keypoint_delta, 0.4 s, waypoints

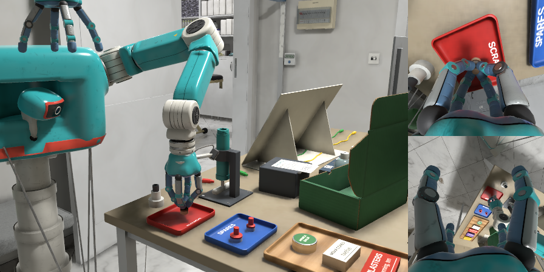R -281 0 769, 0 100 0, 84 0 54, 126, tips 0 -73 123, 72 0 123, 0 72 123, -72 0 123. L -50 365 843, 1 100 0, 97 -1 -24, 7, tips 0 10 123, 11 0 123, 0 -10 123, -9 0 123. Camera 410, 0 23 97, 100 0 0

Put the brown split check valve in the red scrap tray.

R500500500 L500508500493500501506500498t500489494i484500491m500517490r517500490
